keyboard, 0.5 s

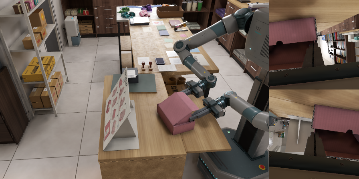R 236 847 1081, -91 25 -32, 32 -2 -95, 2. L 302 849 900, -91 26 -33, 35 1 -94, 2. Base. Camera 938, -1 58 81, 100 1 0

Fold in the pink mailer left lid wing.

R> x2 L> d20 r6 w6 z14
